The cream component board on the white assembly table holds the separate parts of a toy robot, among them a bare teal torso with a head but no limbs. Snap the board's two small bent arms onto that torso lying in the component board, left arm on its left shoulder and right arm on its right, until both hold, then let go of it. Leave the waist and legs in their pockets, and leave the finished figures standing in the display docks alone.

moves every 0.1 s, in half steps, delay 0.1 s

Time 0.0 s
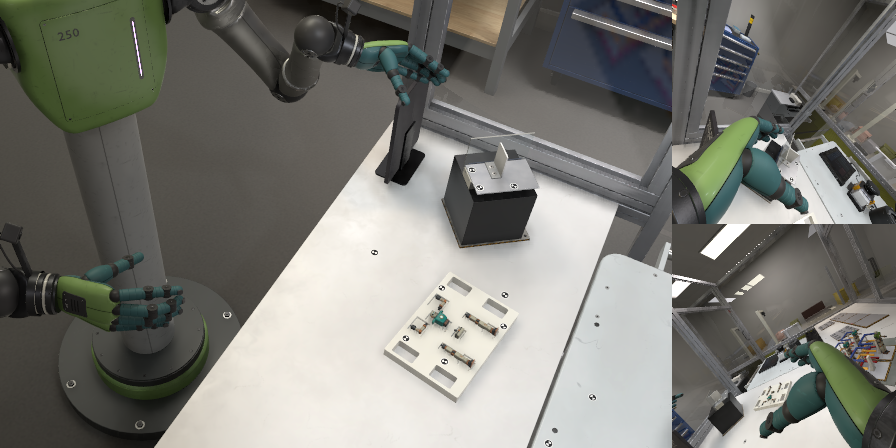C549 R446731421578523559563476426096t515488623i521606624m504606625r487607622l472604602e327761451 L553722528568536436433496426096t515512623i521394624m504394625r487393622l472396602e490772589

hold
Lm500502500
Li498500500m500519499r500511501l500502501
Li496500500m500544485r500542494l502524507
Li495500500m502555462r502563467l506554496
Lm502541456r503551448l507561468
Li498500500m502518469l505539455
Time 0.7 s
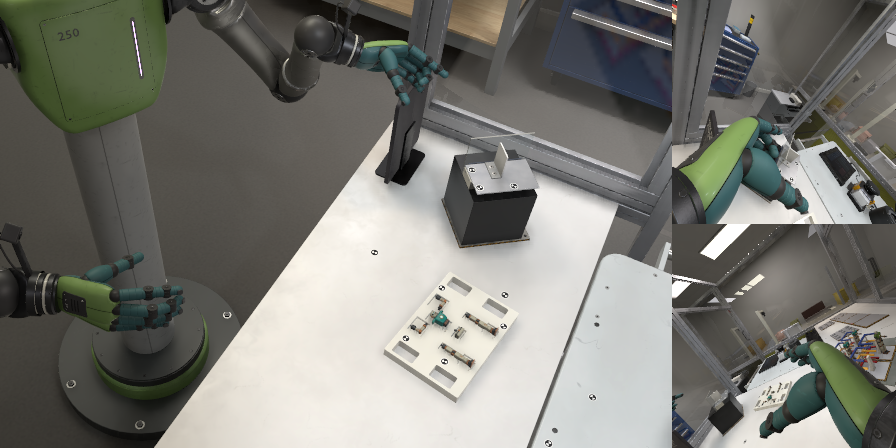C549 R446731421578523559563476426096t515488623i521606624m504606625r487607622l472604602e327761451 L553722528568536436433496426073t515512623i516395624m505452591r489457591l477450598e490772589

Ll501511465
Lm500501494l500499484
Lm500500495r500499495l500499494
Rm500498500 Ll501500497
Ri498500500m500481499r500489501l500498501
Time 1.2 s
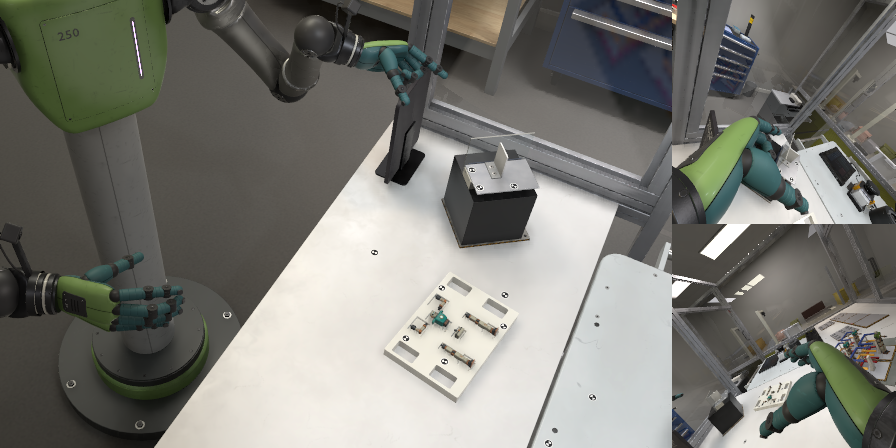C549 R446731421578523559563476426096t515488623i521606624m504606625r487607622l472604602e327761451 L553722528568536436433496426072t515512623i515395624m506457575r490460568l478461561e490772589

Ri496500500m500456485r500458494l502476507
Ri495500500m502445462r502437467l506446496
Rm502459456r503449447l507439468
Ri498500500m502482469r502477457l505461455
Rl501489465
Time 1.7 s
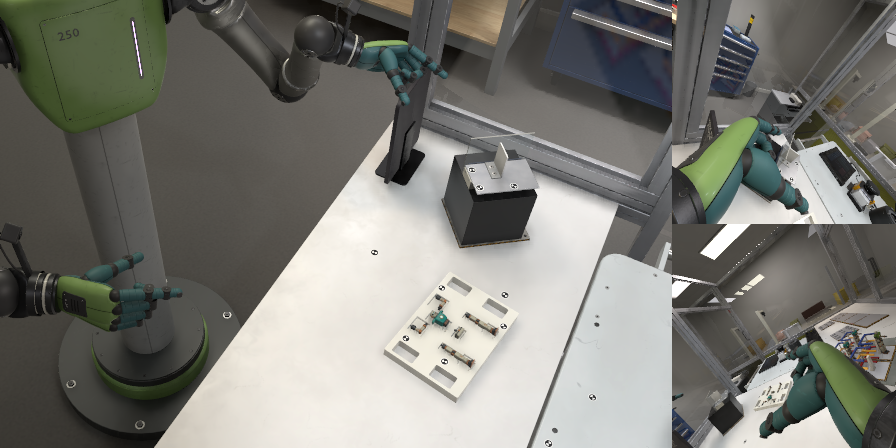C549 R446731421578523559563476426071t515488623i516604624m506544581r490540574l479538577e327761451 L553722528568536436433496426072t515512623i515395624m506457574r490460566l479461560e490772589

Rm500499494r500500496l500501484
Ri500499500m500500495r500501495
R504504505499500502500t500506501i500494501l501500497 L499496486504504500500t500494501i500505501
R511508516496500507500t500511501i500489501 L500490465509510501500t500489501i500511501
R519514523494498510500t500512501i500485501r500500499 L501490443515518502500t500488501i500511501
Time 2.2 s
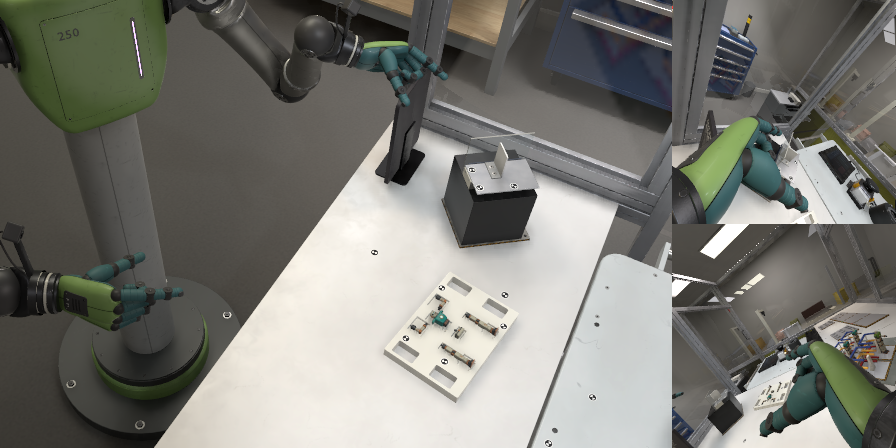C549 R447732422577525558563477426063t515494624i516599625m506544574r490541567l479539560e327760450 L553721524566539435430498428063t515506624i516401625m506457574r490460566l479461560e492771587

R525518529492498514500t500513500i500486500 L504492423521524501500t500487500i500512500e551472470
R530520532489498514500t500513500i500487500 L506496415522526502500t500487500i500513500e549468468
R533522531489498514500t500513500i500494500 L509504415524526503500t500487500i500513500e543472467
R534524525491498515500t500506500i500495500 L509516417524528503500t500495500i500504500e532478470
R536526521490498517500t500504500i500496500 L511524418523528500500t500490500i500508500m500500498r500500498l500499498e524482475
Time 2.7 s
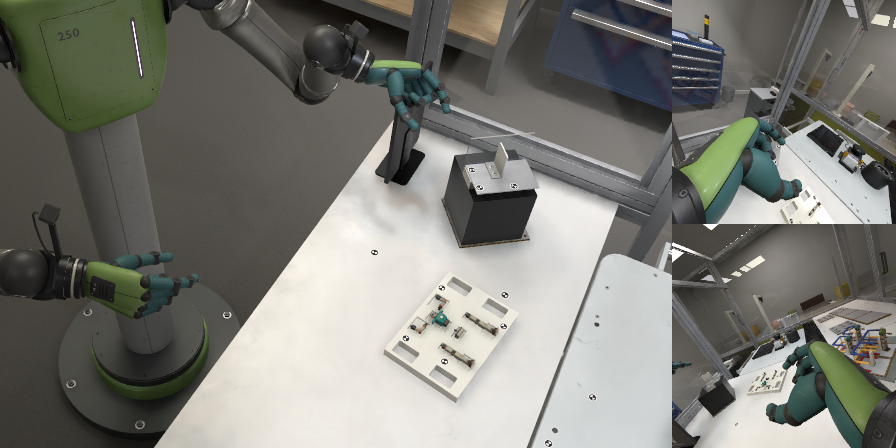C549 R454737429572538557567479429037t515511624i516582625m506543574r490540566l479539560e329758447 L554721504551552432417509445036t515489624i516418625m506457574r490460566l479461560e502765580

R536526517490500517500t500503500 L512532421522528502500t500497500i500503500m500500501r500500499l500499500e519484479
R535526511491500515500t500499500i499500500 L512538428522528502500t500502500i500501500m500500501
R537528508489498514500t500504500i500495500r500500499l500500499 L513542431522528502500t500495499i500507499m501500500l500501500
R537528504489498514500t500502500i500499500r500500499 L514546436522528502500t500499500i499500500m501500500r500500501l500501500
R535528500491498515500t500506500i500495500 L512552440524528503500t500499500m500499500
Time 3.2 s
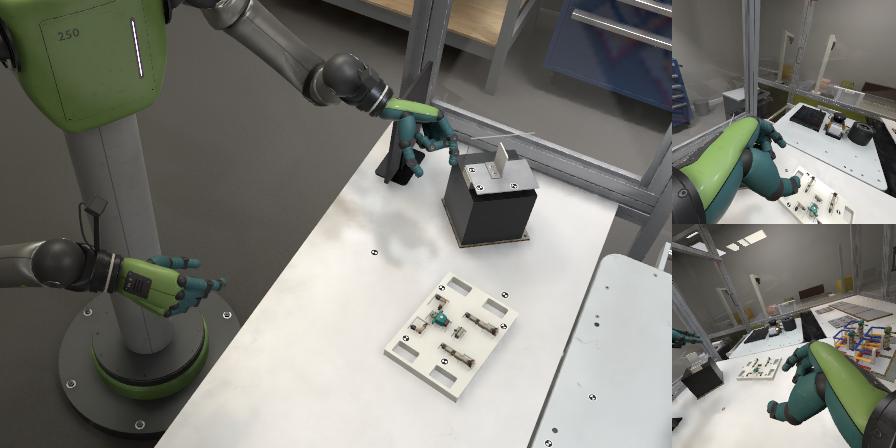C549 R464745433565554554571483432031t515514624i515577625m506543574r490540566l479539559e338757444 L556731484533568434406518471028t515484624i515425625m506457574r490460565l479461559e508761574

R535530495490498517500t499500500i500502500r500500501 L511554446522526502500m499500501
R535532493488498516500t500499500r500500501 L509556450522526502500e513486494
R532532489489500514500 L510558452522528502500
R531532486491500515500 L511560458522528502500
R531532483490498517500 L510562459522528502500
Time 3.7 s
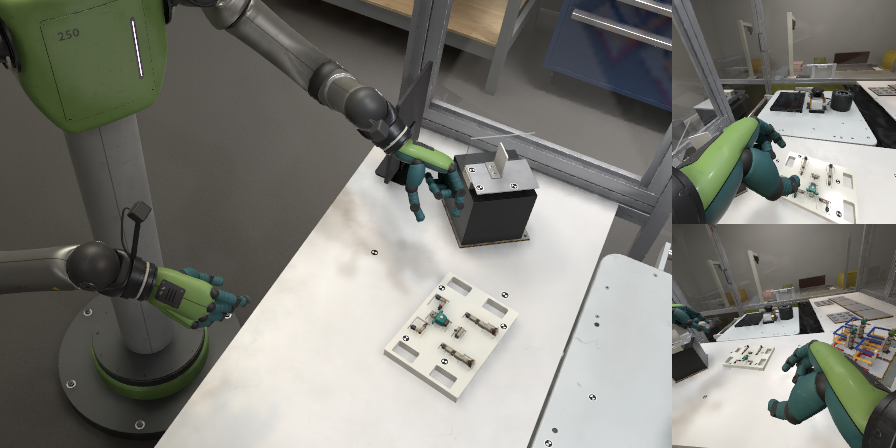C549 R472755431555567549575487435031t515515624i515578625m506543574r490540566l479539559e349756440 L559747470517582445402520499030t515485624i515422625m506457575r490460566l479461559e511757570

R531532479488498516500 L511564462522528502500
R528534477489500514500 L509564466522526502500
R526536476491500515500 L508566470522526502500
R524536475491498515500 L507566472522528502500
R522534474489498514500 L509566477524528503500
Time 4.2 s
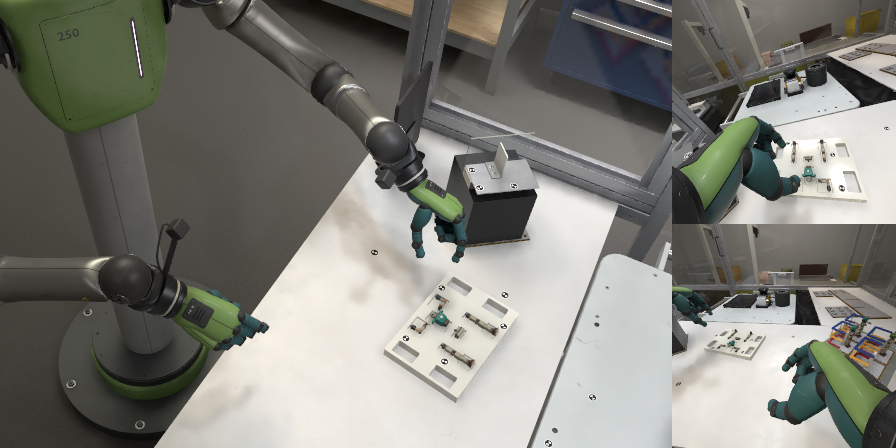C549 R481765424542580543578493437031t515515624i515578625m506543574r490540566l479539559e361752437 L561767461503593464406515531030t515485624i515422625m506457575r490460566l479461559e513754565

R519534472489500514500 L509564480522526502500
R517536471489500514500 L510564483522526502500
R519536472489498514500 L511564486522526502500
R515534474492498514500 L509556489521522501500
R509528480494500510500 L507546492516518500500
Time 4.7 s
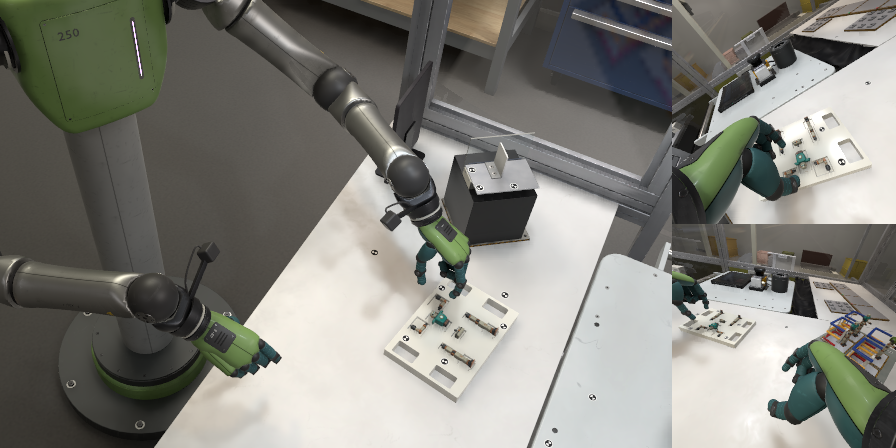C549 R485774417531588536579498439031t515515624i515578625m506543574r490540566l479539559e369749436 L563783457496599484415505553030t515485624i515422625m506457575r490460566l479461559e515752559

R504520486496500507500 L506532497512514500500
R505512491495500504500 L506520497507510500500
R503506495 L504512498
L500504500
hold
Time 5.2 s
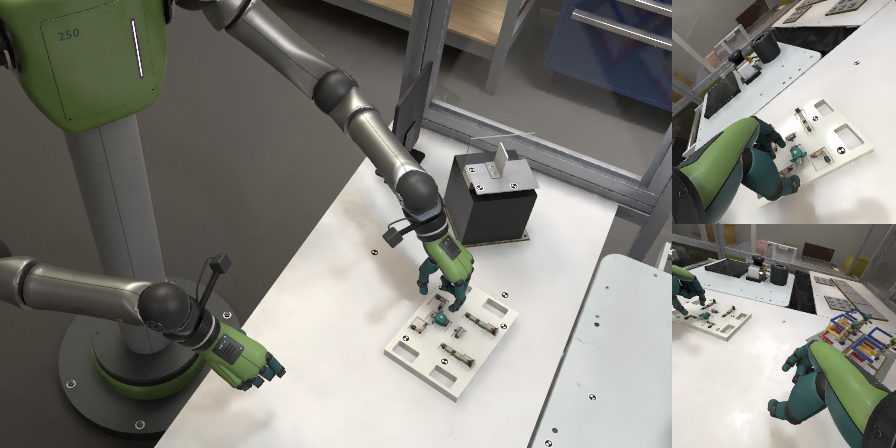C549 R486779414526591533579500439031t515515624i515578625m506543574r490540566l479539559e373748436 L565790457495600493421500561030t515485624i515422625m506457575r490460566l479461559e515750554

R500502500 L500500500502500501500
L500500500
hold
hold
L501502498
L504510493
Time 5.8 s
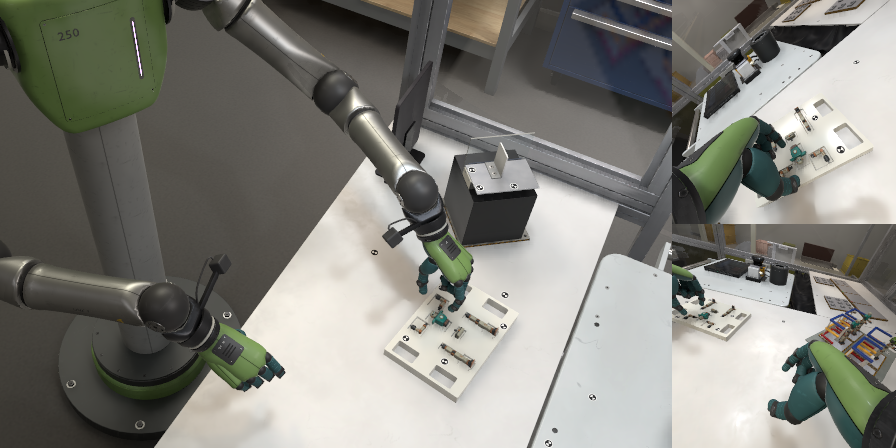C549 R486779414526591533579500439031t515515624i515578625m506543574r490540566l479539559e373748436 L565790457494600493421500561030t515485624i515422625m506457575r490460566l479461559e515750554

L506520485
L508528482499500497500
L508530482
L504526489
L503520495e500498493
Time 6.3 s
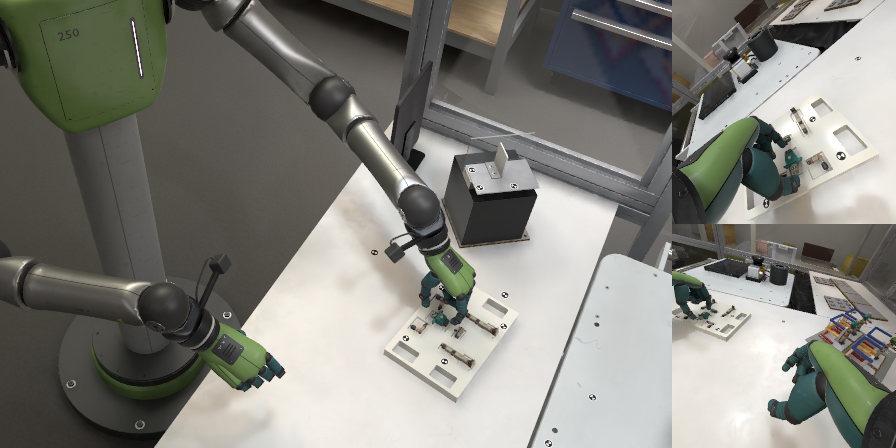C549 R486779414526591533579500439031t515515624i515578625m506543574r490540566l479539559e373748436 L567796453495600493421500561030t515485624i515422625m506457575r490460566l479461559e513751549

L501514498
L500508500
hold
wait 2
Lt500494500i500505500
hold
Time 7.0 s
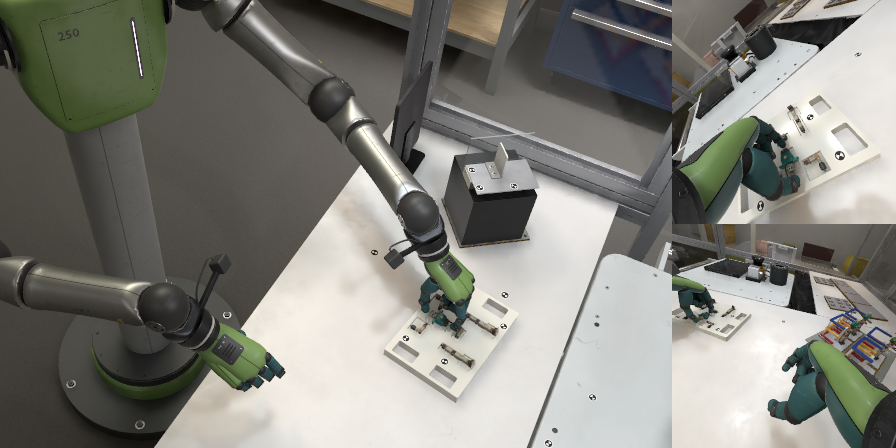C549 R486779414526591533579500439031t515515624i515578625m506543574r490540566l479539559e373748436 L567799452495600493421501561030t515485624i515422625m506457575r490460566l479461559e513751549

Li500505500
Lt500496500i500505500
Lt500496500i500505500
Lt500499500i500502500
Lt500495499i501506499m500500499r500500499
Lt501488497i502512497m501500497r500500497l501499498
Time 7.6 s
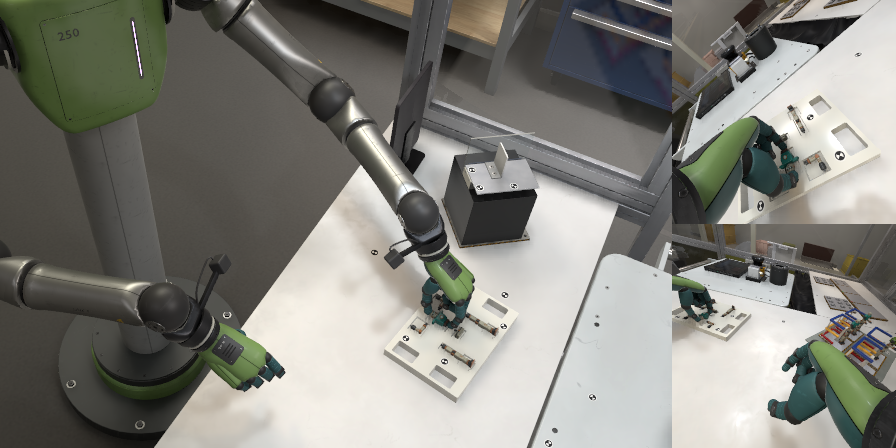C549 R486779414526591533579500439031t515515624i515578625m506543574r490540566l479539559e373748436 L567799452495600493421501561022t515479625i515427626m506457574r490460566l479461559e513751549

Lt501483496i502517496
Lm500500497r500500497l501500497
Lt501483496i501517496m500500497r500500497l500500497
Li502517496m500500497
Lm500500497r500500497l500500498
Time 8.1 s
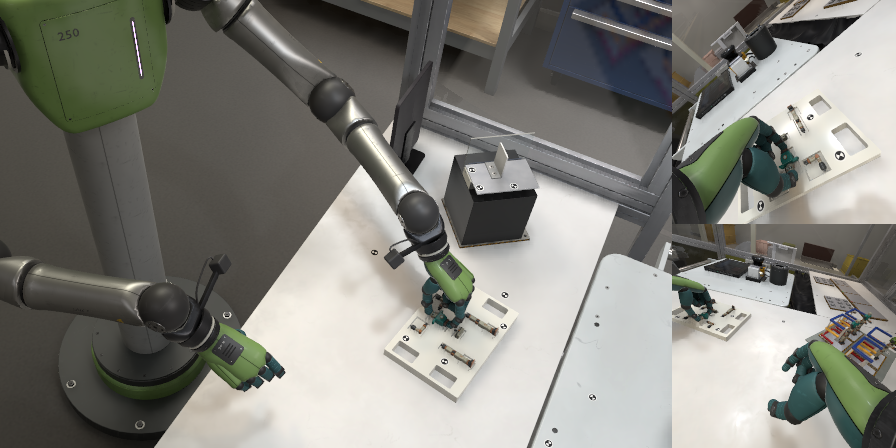C549 R486779414526591533579500439031t515515624i515578625m506543574r490540566l479539559e373748436 L567799452495600493421501561019t515477624i515429625m506457570r490460562l479461556e513751549

Lm500500497r500500497l500499498
hold
L500496500m500500497r500499497l500499498
L498490499
L492480498
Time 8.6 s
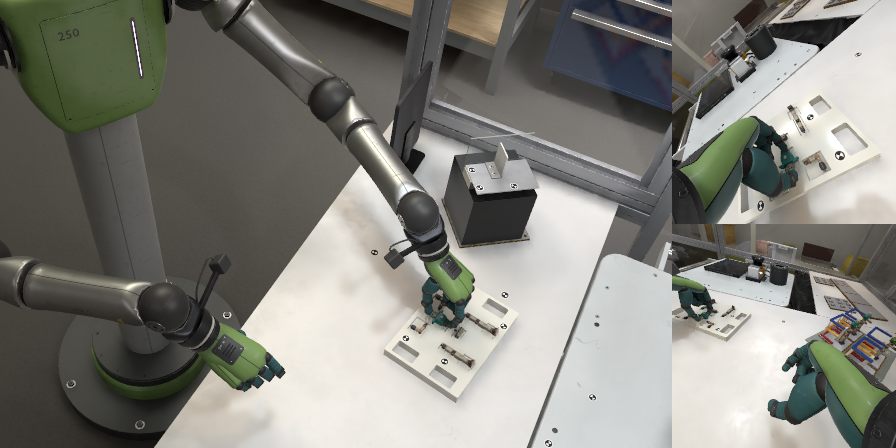C549 R486779414526591533579500439031t515515624i515578625m506543574r490540566l479539559e373748436 L567798452495600493421501561019t515477624i515429625m506457566r491460558l479460553e513750549

L481468493t502483496m500499498r499499499l500499499
L462464489
L442464484
L428472481m500499499r500498499
L421480476501502503500
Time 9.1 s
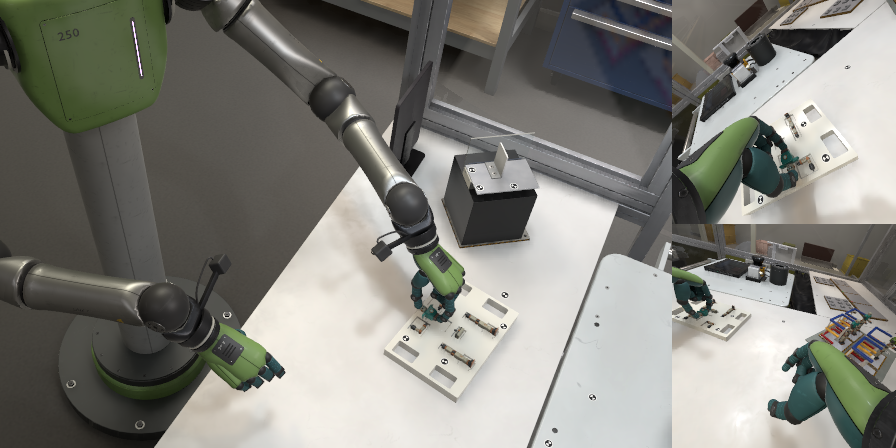C549 R486779414526591533579500439031t515515624i515578625m506543574r490540566l479539559e373748436 L559790450496600493421501561020t515477624i515429625m506456563r490458557l478458551e513751550

L419488475
L420494478
L420502478
L418506477e481514484
L419512475
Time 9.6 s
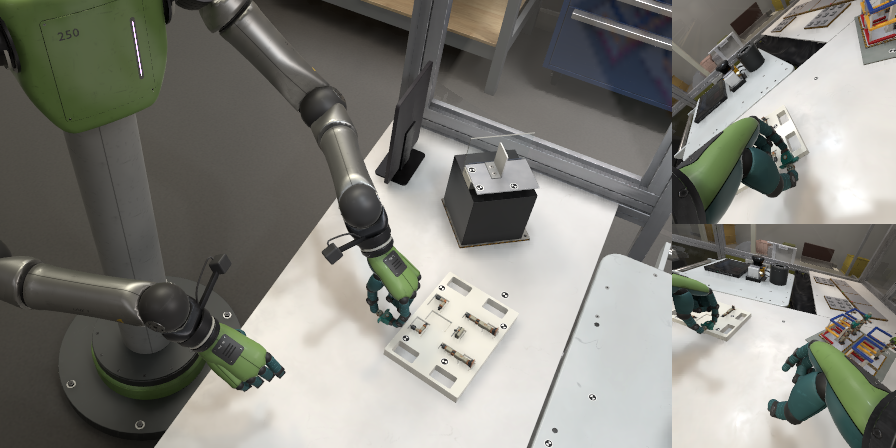C549 R486779414526591533579500439031t515515624i515578625m506543574r490540566l479539559e373748436 L535788444495600492421500561020t515477624i515429625m506455562r490457556l478458551e507756547

L423518477
L422528479
L426536480
L442542484
L459542490502500501500
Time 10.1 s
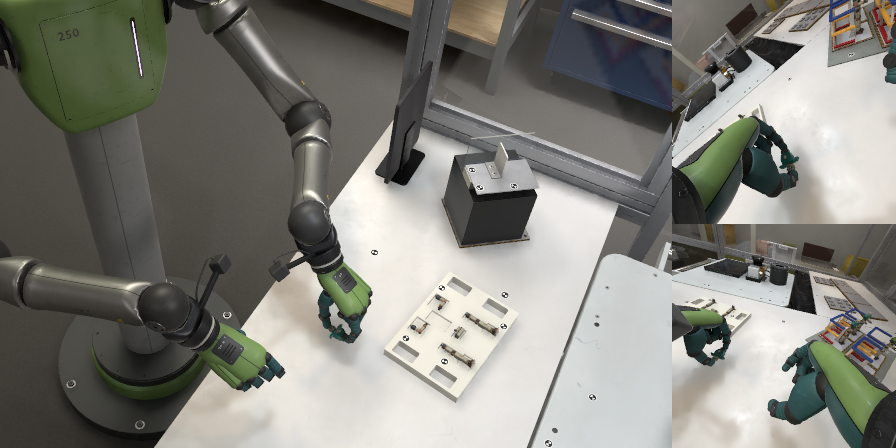C549 R486779414526591533579500439031t515515624i515578625m506543574r490540566l479539559e373748436 L514794438494600492421500562020t515477624i515429625m506455562r490457556l478458551e498762542

L478536494
L492528498
L497520501
L498512499
hold
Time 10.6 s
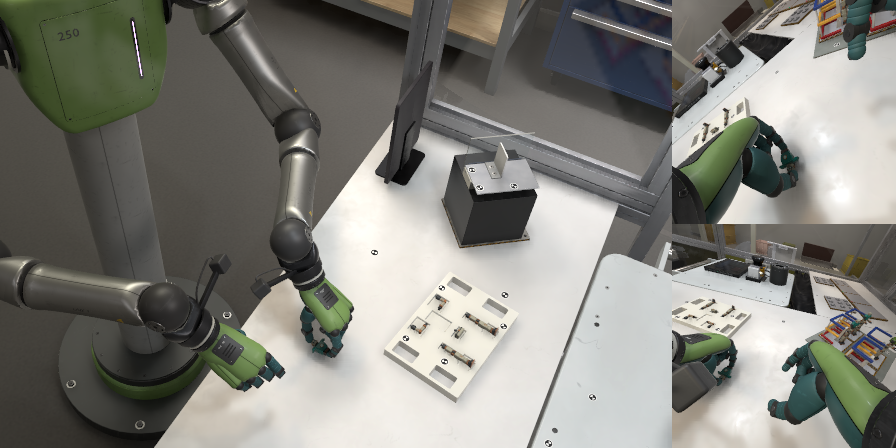C549 R486779414526591533579500439031t515515624i515578625m506543574r490540566l479539559e373748436 L510802437494600493421500562020t515477624i515429625m506455562r490457556l478458551e496764542

L500502500
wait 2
Li502516496
Lt501488498i501509499m500500501
Lt500503502i500496502m500501503r500501501
Lt500517502i499479501m500501506r500500503l500500501
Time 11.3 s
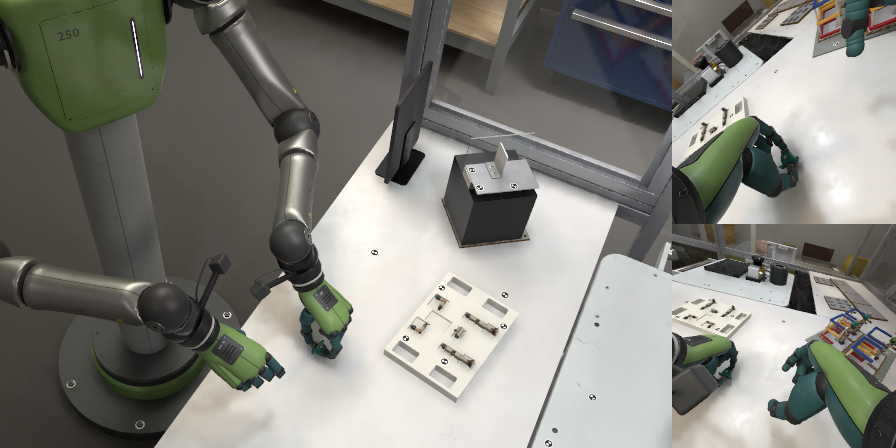C549 R486779414526591533579500439031t515515624i515578625m506543574r490540566l479539559e373748436 L510803437494600493421500562021t515477625i515428626m506455564r490457556l478458551e495765542

Lt499531500i500467498m500502508r500503506l501502505
Lt500530497m500501508r500502505l500502504
Lm500500506r500501503l501502506
Lt500508498r500500502
Lr500500502l501500503
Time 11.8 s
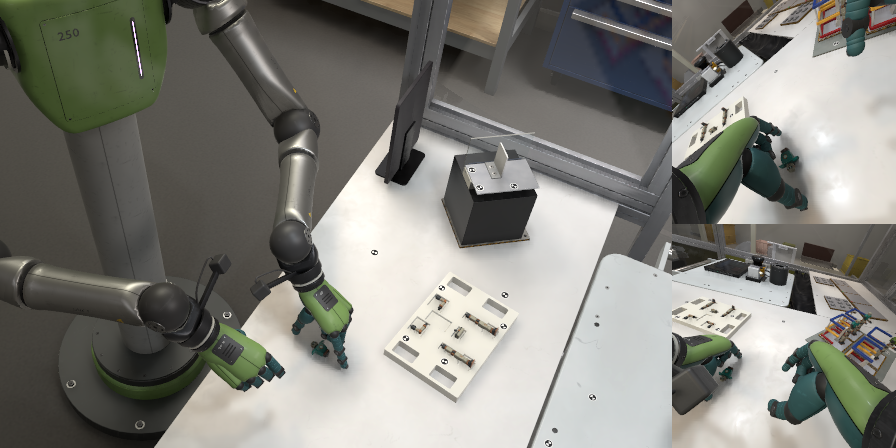C549 R486779414526591533579500439031t515515624i515578625m506543574r490540566l479539559e373748436 L510803437494600493421500562070t515511623i515395624m506457574r490459562l479461558e496765542

Lr500500502
L500496500t500493501i500502501r500501503l500500501
L506478501t500489501i500508501
L513456501500502500500t500488501i500511501
L525448501498510499500t500490499i500512500e530476504
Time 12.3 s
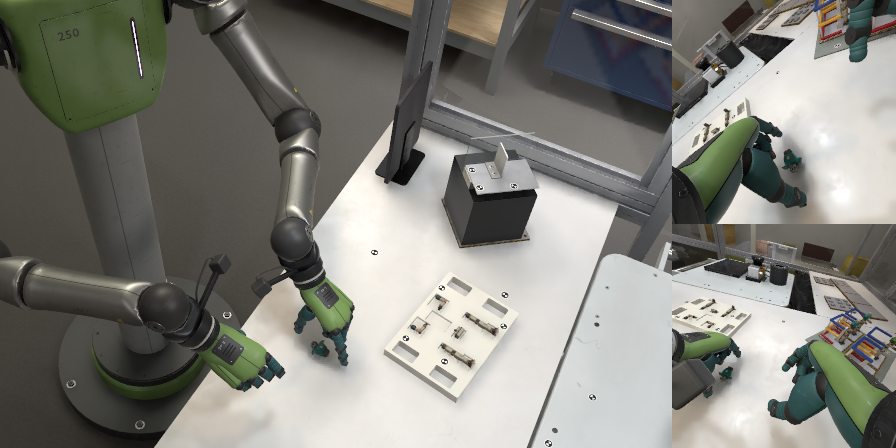C549 R486779414526591533579500439031t515515624i515578625m506543574r490540566l479539559e373748436 L511799437494600493421500562060t515503624i515401625m506456574r490460566l479461560e496764542

L536456503499520497500t500489493i500513491
L542464504500530496500t500487484i500513485
L541472506502534497500t501490484i501511484
L543478507503534495500t501492489i501509491
L544482508501536494500t501490495i501510496
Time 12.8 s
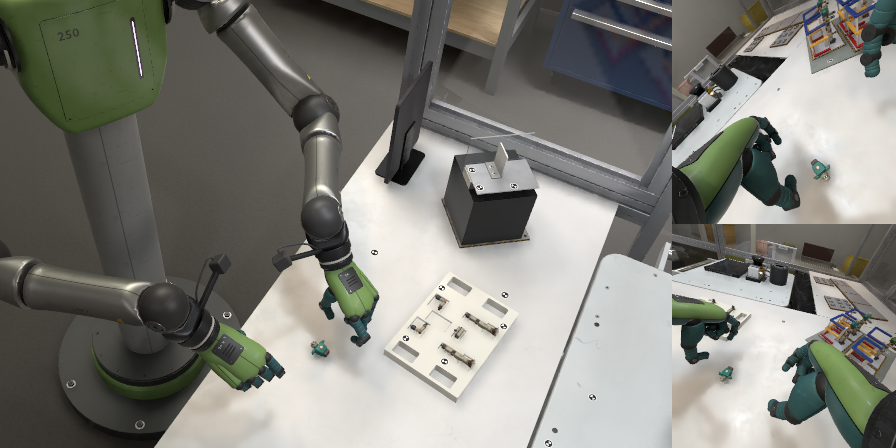C549 R486779414526591533579500439031t515515624i515578625m506543574r490540566l479539559e373748436 L520790438496600495438501578031t516485609i516422609m506456574r490460566l479461560e505757544

L542486508500536496500t501490498i501510499
L542488511500534496500t501489500i501511500
L544490512500534496500t501493500i501505500
L543494514500534496500t500495500i500504500
L545494515500536496500t500499500i500501500
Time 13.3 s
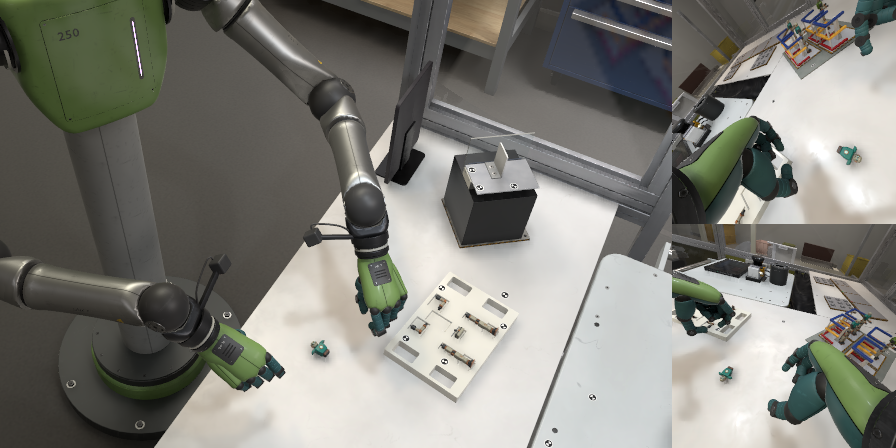C549 R486779414526591533579500439031t515515624i515578625m506543574r490540566l479539559e373748436 L532786441500600498467502594010t518471607i518435608m506456574r490460566l479461560e513751549

R502500501 L545496515500536496500t499504499i500504499m500500499r500499499l500500499
R508502510498500503500 L542496516500534496500t500502500i500501500m499500500r500499500l501500500
R518506520495500504500 L543498518501534494500l501500500
R527512532494500506500 L542500520501536494500t501495499i501503499m500500499r500500499l500500499
R533516538492500505500 L542500520501536494500t500498500i500499500m500500501r500500501l499500500
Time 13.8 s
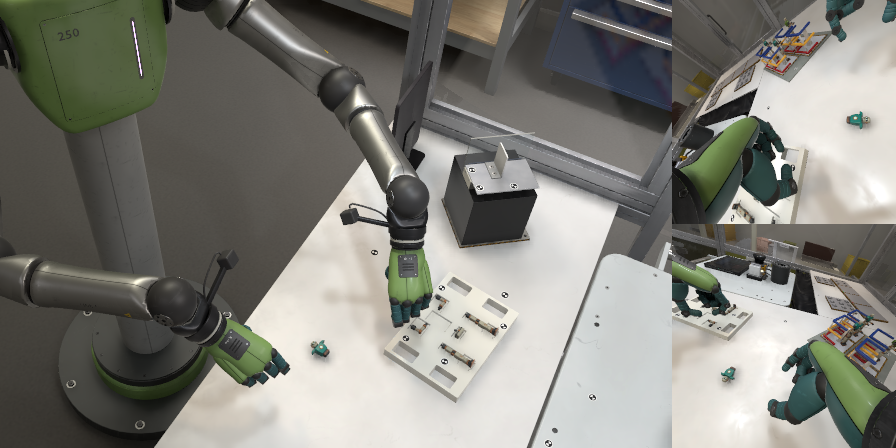C549 R489780418524592531579500439031t515515624i515578625m506543574r490540566l479539559e376748438 L545786446505600498503501600009t517471606i518438608m506456574r490459566l479461559e518744550

R535518539491500507500 L540504523500536496500t500498499i500501499m501500500r499500500l499500500
R535520539491502507500 L537504524502534497500t500499501i499498501m500500501r500500501l500500501
R535520539491502507500 L536506526503534495500
R533524538491500507500e535498516 L536506526501536494500
R531528537491500507500 L535508528501536494500
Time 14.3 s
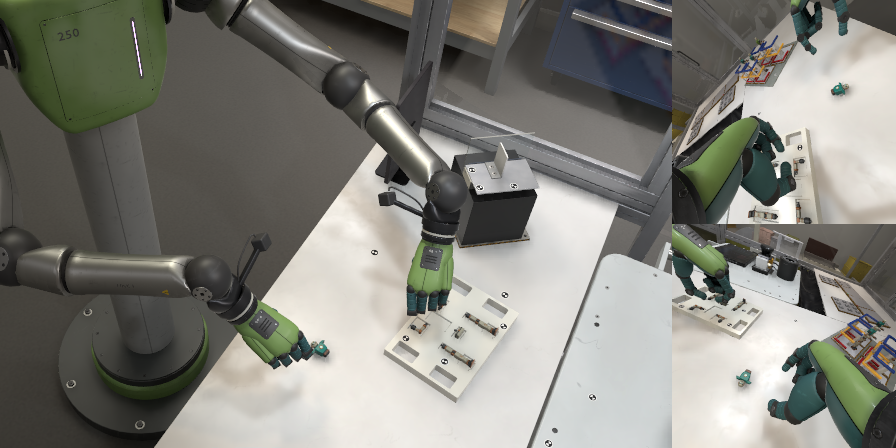C549 R497785427519595524579500438031t515515624i515578625m506543574r490540566l479539559e384749441 L555787452509600498532499595007t517469607i518437608m506457574r490460566l478461560e520740548

R531530534491500507500 L534508529501534494500
R529532533491500507500 L532510533501534494500
R527534532491500507500 L531510534501534494500
R521532527492500505500 L530512536502522497500
R517526519494502506500 L526512539501510498500
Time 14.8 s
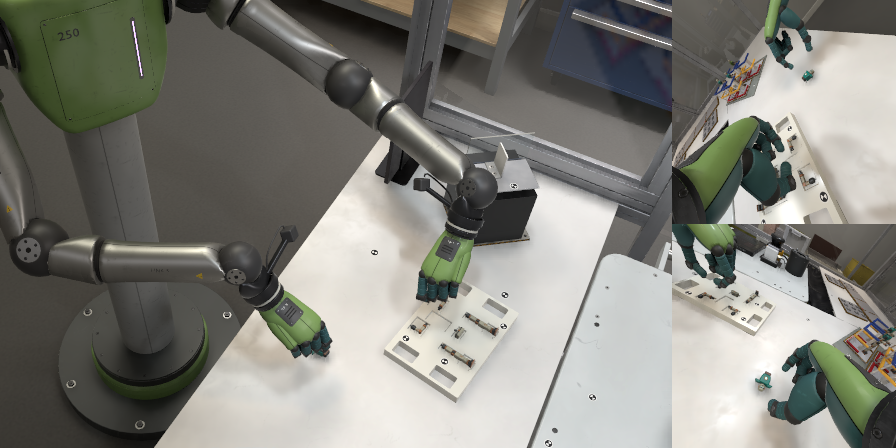C549 R505794436513598517579500438031t515515624i515578625m506543574r490540566l479539559e393750447 L564789460513599496560495580007t517469607i518437608m506457574r490460566l478461560e521734542

R512518512 L521510531
R508510507497500501500 L513506522
R501506503 L506502510
hold
R500500500
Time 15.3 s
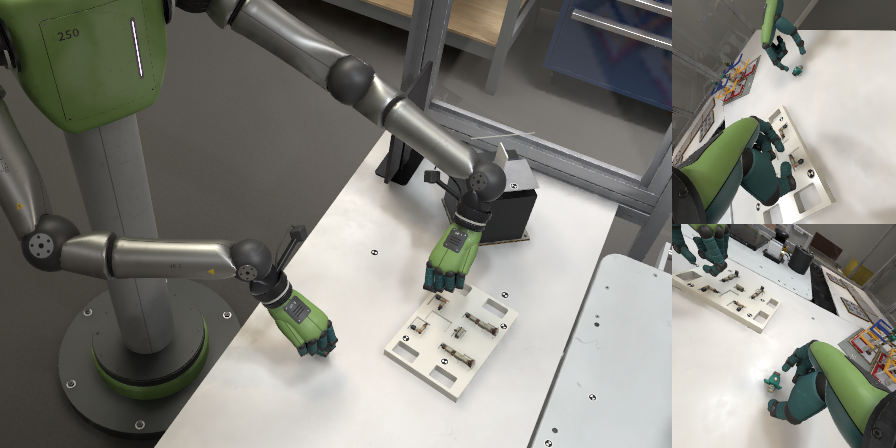C549 R507798438511598514578500438031t515515624i515578625m506543574r490540566l479539559e397751450 L568791467513599496562495579007t517469607i518437608m506457574r490460566l478461560e521734544

hold
hold
R500500500 L502516497498500499500
L505532496498500496500
L504540498496498495500
L504542498495498492500
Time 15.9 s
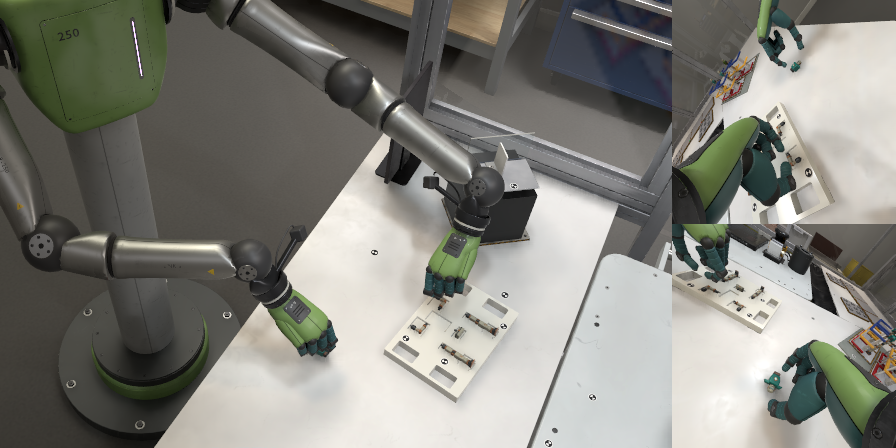C549 R507798438511598514578500438031t515515624i515578625m506543574r490540566l479539559e397751450 L569796466515599494561495579007t517469607i518437608m506457574r490460566l478461560e520735543

L501538498497498494500
L501528498496500495500
L502522501498500496500
L502516501
L500510500
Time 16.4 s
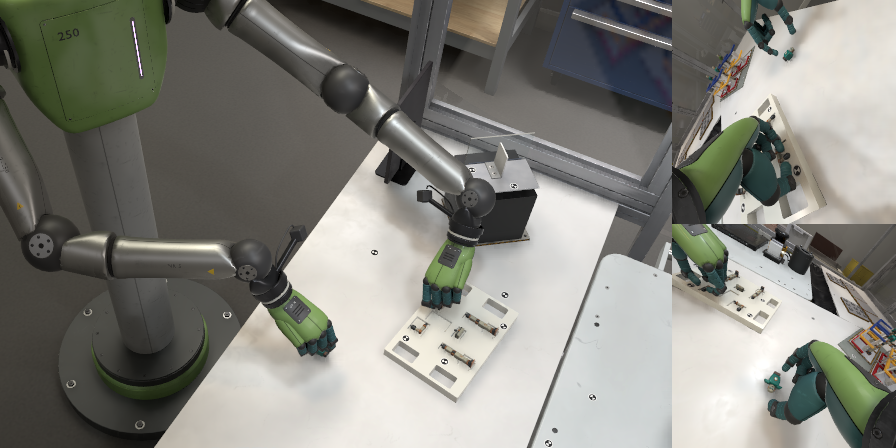C549 R507798438511598514578500438031t515515624i515578625m506543574r490540566l479539559e397751450 L569804466519598492560495580007t517469607i518437608m506457574r490460566l478461560e519738543

L500504500498500499500
Lt500501500
hold
hold
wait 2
R506508497 L498502499t500496501i501505500
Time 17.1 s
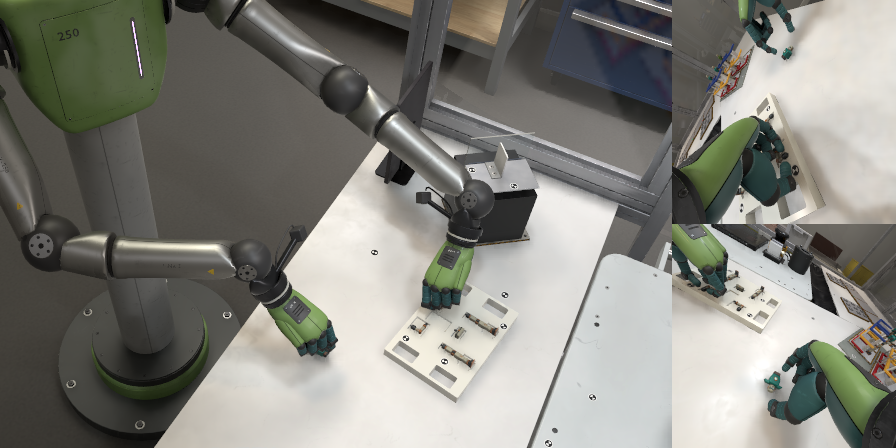C549 R507798438511598514578500438031t515515624i515578625m506543574r490540566l479539559e397751450 L569804465519598491560495580007t517469606i518437608m506457574r490460566l478461560e519739543

R512516495
R512524495 Li501506499
R511526497499502502500 Lt500498500i500506499
R507524500e510494503 Li500505500
R503516499e503492495 L499504502t501503500i500501500
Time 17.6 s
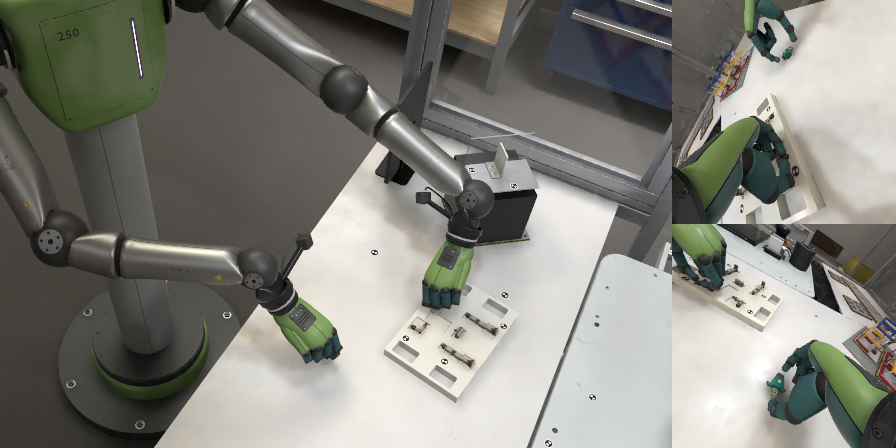C549 R510803437510599514578501437031t515515624i515578625m506543574r490540566l479539559e400750453 L569804465519598491560495580000t517465606i518444608m506457574r490460566l478461560e519739543

R501510498e500492493 Lt501500499i501502498m500500499r500500499l501500499
R501506498e500494493 Lt501497498i501503497m500500497r500500497l501500497
Re499496495
L500502500t500496499i500504498m500500497r500500497l501500497
Lm500500497r500500497l501499497
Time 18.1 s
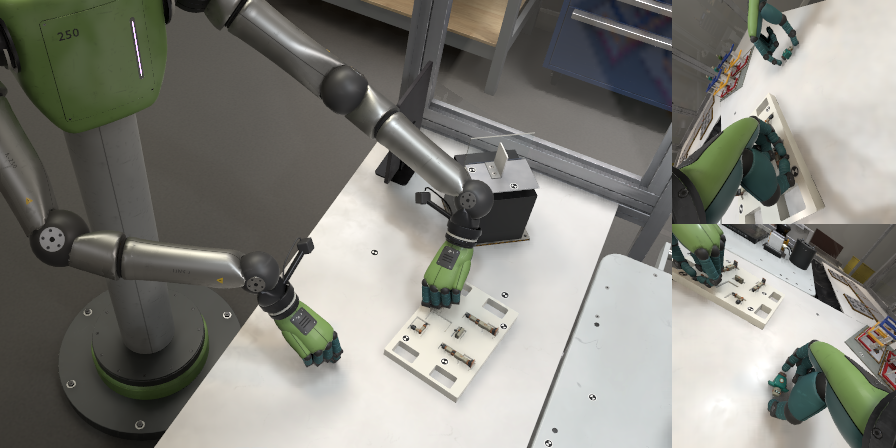C549 R510805437510599513578500437031t515515624i515578625m506543574r490540566l479539559e400748451 L569804465519598491560495580000t518465605i519444607m506457571r490460563l479461557e518739543

Lm500500497
Lm500500497r500500497l500500498
Lm500500497r500500497l500500498
hold
Lm500500497r499499497l500499498
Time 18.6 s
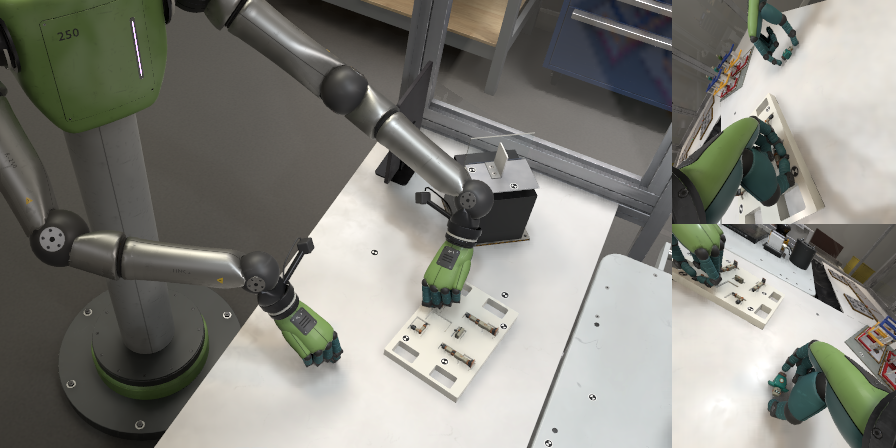C549 R510805437510599513578500437031t515515624i515578625m506543574r490540566l479539559e400748451 L569804465519598491560495580000t518465605i519444607m506456567r491460559l479460553e518739543

hold
hold
Rt500505500i500495500 L500500500m500499498r500499499l500499499
L500498500
Rt500505500 L501494498
Rt500504500i500496500 L501486494i501505498r500498499
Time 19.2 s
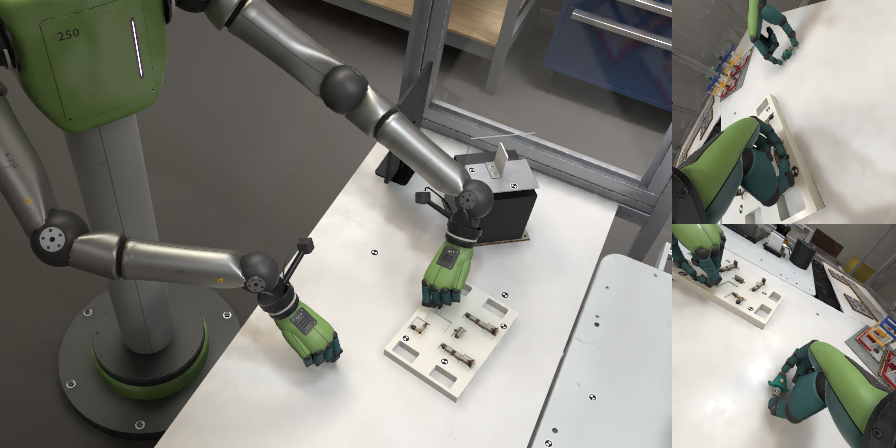C549 R510805437510599513578501437025t515519624i515574625m506543574r490540566l479539559e400748451 L569804465519598491560495580000t518465605i519444607m506455563r490458557l478459551e519739543

Rt500504500i500496500 L500478488
Rt500504500i500496500 L496472484
Rt500503499 L486464473e506488501
Rt501509498i501491498m500500498r500500498l500501499 L476460465
Rt501515496i502485496m500500497r500500497l501500497 L463460460
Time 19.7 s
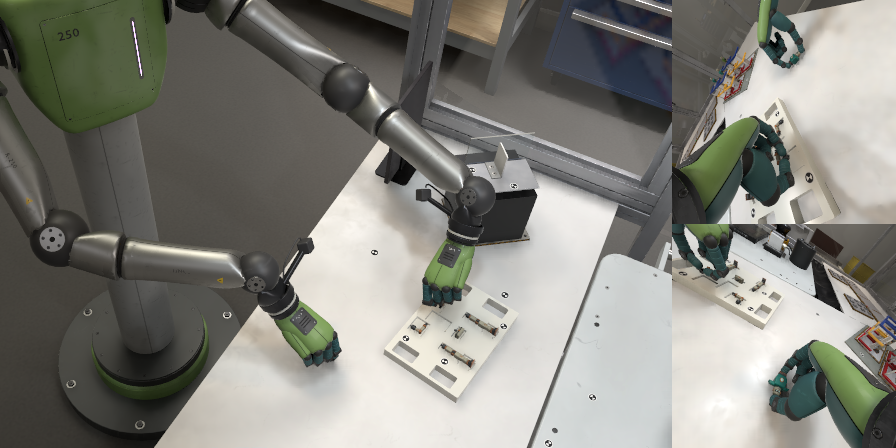C549 R510805437510599513578501437021t515522624i515572626m506543574r490540566l479539559e400748451 L567797461520598491560495580000t517465605i519445608m506455563r490457556l478459551e520737543

Rt501516496i502483496m500500497l501501497 L453462458499500502500
R500494500t501517496m500500497r500500497 L449466461494498506500
R500486500501500498500m500500497r500500497l501500498 L448470467487496511500
R498480499505498496500i501483496m500500497l500500498 L446474470477494515500
R495478497510496494500m500500497r500500497l500500498 L447476476474492517500
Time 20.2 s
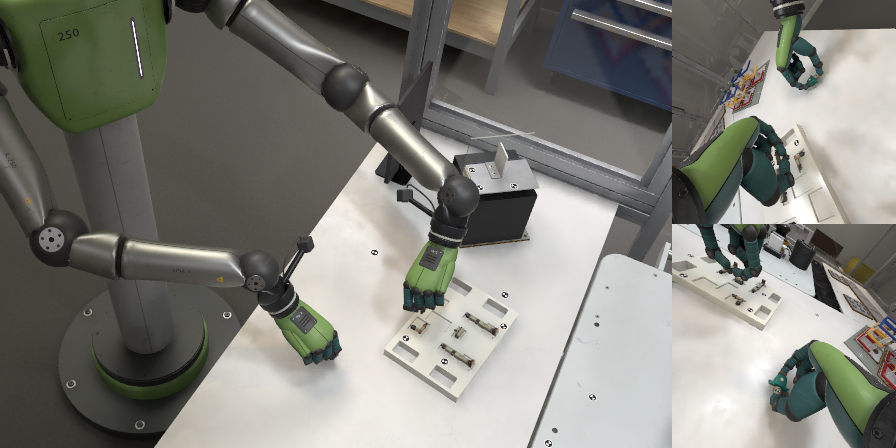C549 R510803437511598514578500437019t515523624i516571625m506543569r490540562l479540556e400748451 L555788451516598487559501581000t517465605i519445608m506455563r490457556l478459551e519739545

R492476493518494490500 L445480479473492519500
R491476492526494483500m500500497r500501497l500501498 L444482481472492520500
R487478490529492482500 L441484481473492519500e484538535
R488476488529492482500 L440484483473492519500
R488476488528492480500m500501498r500501498l500501498 L441486486473492519500
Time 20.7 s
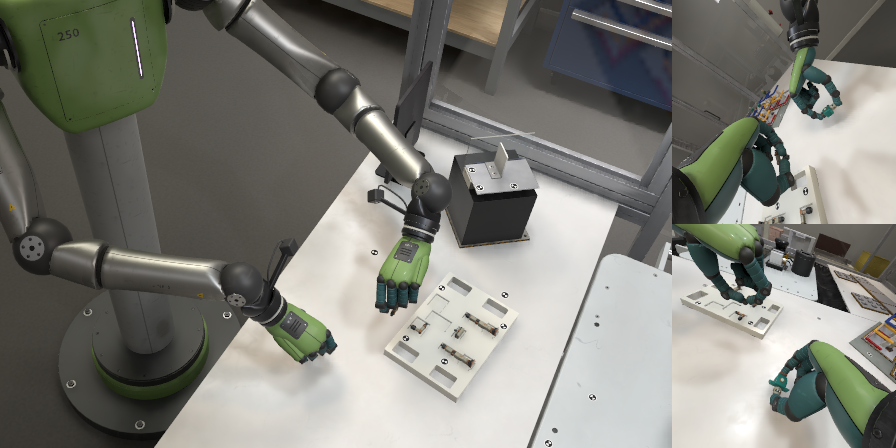C549 R508796436521591535582503443019t515523624i515571625m506544565r490541558l479541552e392749446 L537782444500592461549534580000t517465605i519445608m506455563r490457556l478459551e514751556

R487480487530492481500 L438490487472492520500
R486482489529492482500 L436492486472494520500
R487480487529492482500m500501499r499501499 L436494486473494519500
R484480488529492482500 L436498486473492519500
R485482491527492481500 L438502487474492517500
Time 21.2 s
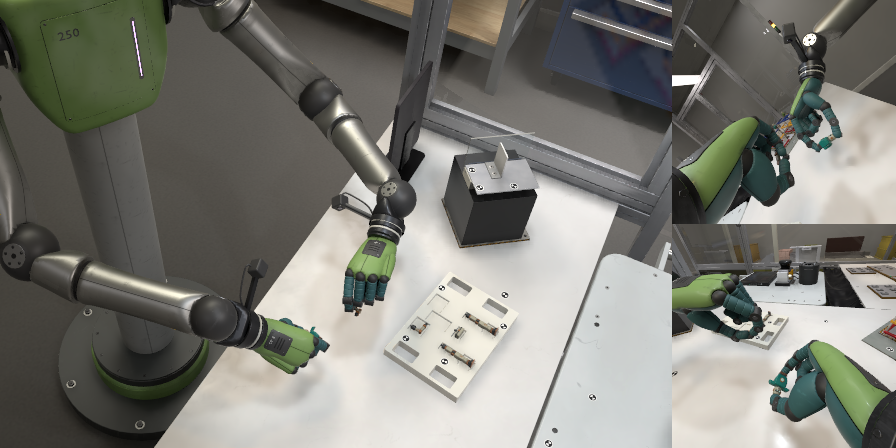C549 R505790433532574559586503450020t515523624i515571625m506545563r490542556l478542551e388752446 L519778439488578439535561571000t517465605i519445608m506455563r490457556l478459551e503764562

R488484493524494484500 L445508486482494510500
R493488496519496488500 L456510483492498505500
R497492498514496492500 L471512485t500497500i501506497
R498496499510498494500 L486510489
L494506494
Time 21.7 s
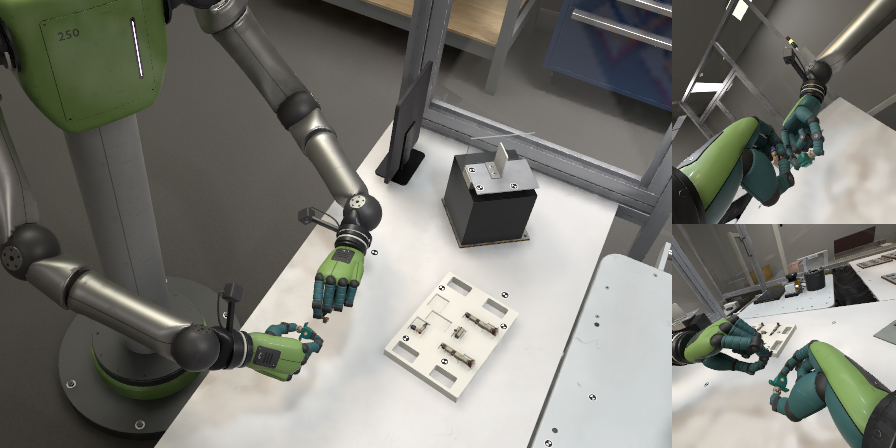C549 R502786433537558572589501454020t515523624i515571625m506545562r490542556l478542551e388754448 L508780435484570430528571564000t517465606i519445608m506455563r490457556l478459551e496770562

hold
R500498500
hold
hold
hold
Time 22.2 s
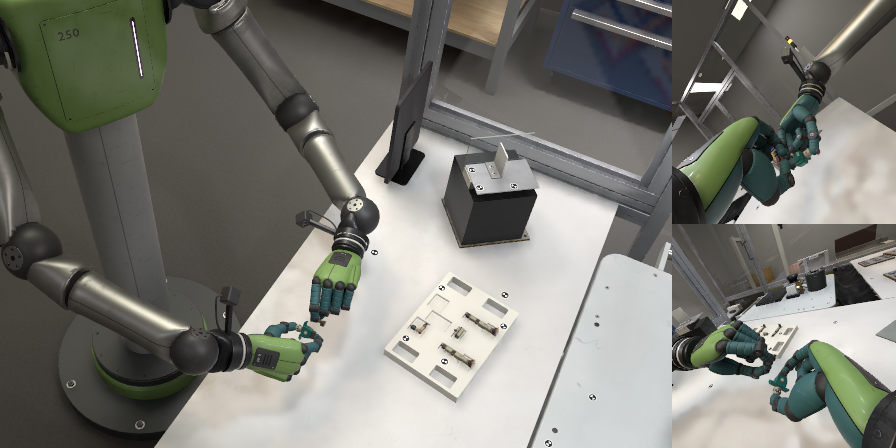C549 R502785433538556574589501454020t515523624i515571625m506545562r490542556l478542551e389754448 L507781434484570430528571564000t517466607i519446608m506455563r490457556l478459551e495770561

L497504498506502494500
L491508495511504490500
Rt500517496r500501500 L492508493511504490500
L494506494508504491500e518486497
L497504498
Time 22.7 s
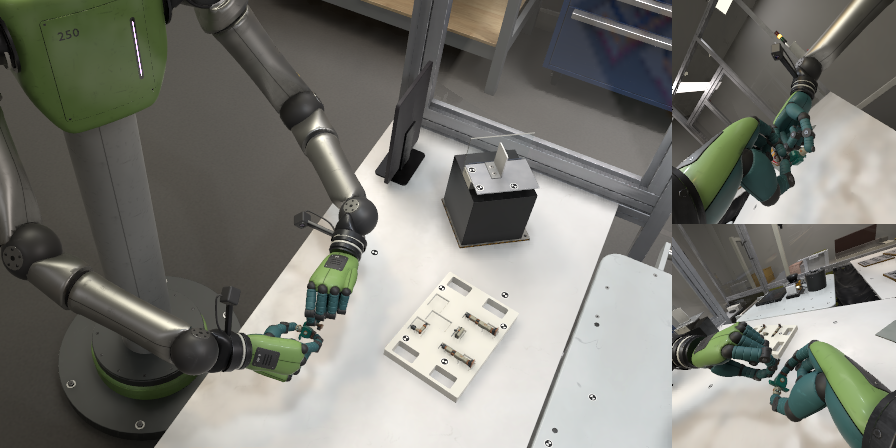C549 R502785433538556574589501454020t515523624i515571625m506545562r490543556l478542551e389754448 L506782433487575435534565568000t517466607i519446608m506455563r490457556l478459551e498768560

L498502499502502497500
hold
hold
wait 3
L498500499
L497500498
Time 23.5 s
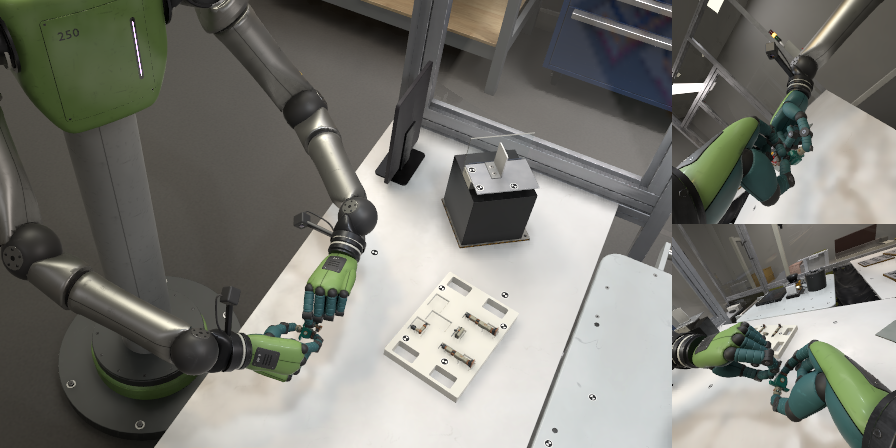C549 R502785433538556574589501454020t514523624i515571625m506545562r490543556l478542551e389754448 L506783433488576436537563569000t517466607i519446608m506455563r490457556l478459551e499767560

L495500497
L497502498
L496502500
L495502501t500495498
L494502503
